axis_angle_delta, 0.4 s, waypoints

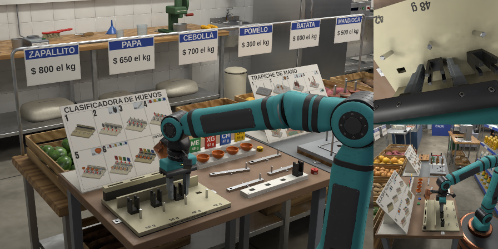R 492 247 38, 0 0 -100, -13 99 0, 46. Camera -841 872 767, 85 -42 -32, -44 -90 0

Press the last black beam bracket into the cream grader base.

position: -0.1 -2.6 8.4; rotation: -0.31 -0.93 0.18 0.1
